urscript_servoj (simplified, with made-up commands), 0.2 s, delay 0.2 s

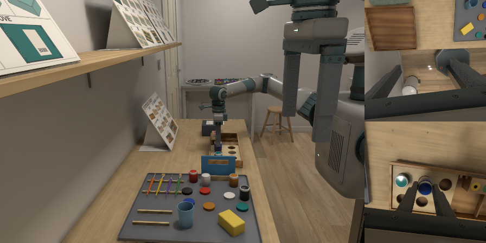R joints 124 81 -123 120 -85 88 44, 449 -476 89, 0 0 -100, -11 -99 0, 38. L joints 164 55 -122 100 134 -115 42, 395 395 477, 0 0 -100, 0 -100 0, 128. Torso joints 606. Base. Camera 594 861 627, 3 -95 -30, -100 -2 -4
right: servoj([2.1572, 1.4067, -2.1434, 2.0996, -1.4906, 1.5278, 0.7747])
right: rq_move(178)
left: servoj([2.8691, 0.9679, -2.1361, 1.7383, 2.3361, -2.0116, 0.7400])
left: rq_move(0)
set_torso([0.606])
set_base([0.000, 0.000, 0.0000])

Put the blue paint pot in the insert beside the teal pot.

right: servoj([2.1394, 1.4113, -2.1503, 2.1096, -1.5073, 1.5087, 0.7813])
right: rq_move(198)
set_base([0.000, 0.000, -0.0002])
